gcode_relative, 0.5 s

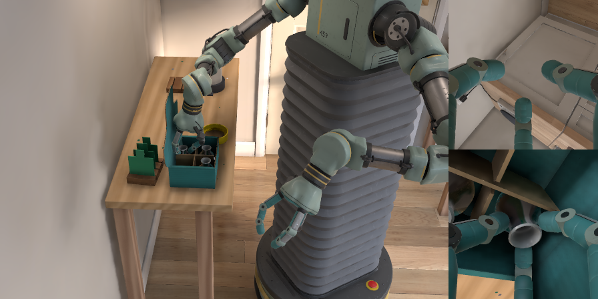R 516 -170 67, 18 -12 -98, 83 -51 22, 31, tips 0 -23 146, 21 12 146, -19 12 147. L 549 410 209, 68 9 -73, -73 -6 -69, 40, tips 0 28 146, 24 -14 146, -24 -14 146. Base. Camera 1021 1075 1042, -37 -71 -59, -89 46 0

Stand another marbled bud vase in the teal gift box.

T1 G91 G1 X-11.0 Y-0.3 Z28.0 A0.0 B0.0 C0.0 S34.1
T1 M100 (thumb) 0.0 -1.6 0.0
T1 M100 (index) 0.5 1.4 -0.1
T1 M100 (middle) -2.5 1.0 0.0
T2 G91 G1 X0.0 Y0.0 Z0.0 A0.0 B0.0 C0.0 S40.4
